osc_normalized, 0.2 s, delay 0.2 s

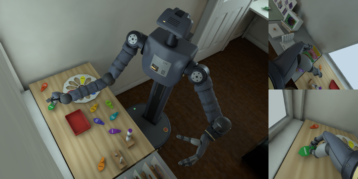R 577 -532 53, 27 -24 -93, -47 -88 9, 6, tips 15 35 125, 23 53 126, 7 58 125, -10 41 63, -21 40 57. L 520 349 447, 42 -79 -45, -73 -59 35, 96, tips 15 12 123, 21 -106 124, 4 -106 125, -13 -107 122, -28 -104 102. Base. Camera 992 291 1317, -56 -28 -78, -57 81 12

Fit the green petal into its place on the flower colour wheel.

[-0.101, 0.023, 0.043, 0.010, -0.005, 0.230, 1.00, 0.000, 0.000, 0.000, 0.000, 0.000, 0.000, 0.000, 0.000, 0.000, 0.000, 0.000, 0.000, 0.000, 0.000, 0.000, 0.000, 0.000, 0.000, 0.000, 0.000, 0.000, -1.00, 0.000, 0.000, 0.000, 0.000, 0.000, 0.000, 0.000, 0.000, 0.000, 0.000, 0.000, 0.000, 0.000, 0.000, 0.000, 0.000, 0.000, 0.000]
